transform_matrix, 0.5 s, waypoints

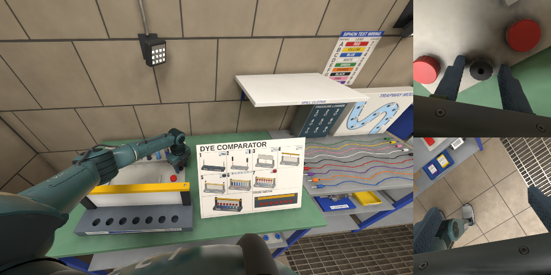R 201 -368 864, 33 1 -94, -2 -100 -1, 110. L 552 276 820, 0 1 -100, 91 -42 -1, 43. Base. Head 15 40. Camera 111 22 1438, 74 20 -64, 26 -97 0
right matrix: 0.944 -0.017 0.330 0.201 -0.020 -1.000 0.006 -0.368 0.330 -0.013 -0.944 0.864; gripper: 0.110
left matrix: 0.418 0.909 -0.003 0.552 0.909 -0.418 0.007 0.276 0.005 -0.006 -1.000 0.820; gripper: 0.043
base: 0.000 0.000 0.000
head: 0.262 0.700

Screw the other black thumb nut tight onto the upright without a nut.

left matrix: 0.417 0.909 -0.002 0.552 0.909 -0.417 0.008 0.276 0.006 -0.005 -1.000 0.820; gripper: 0.001
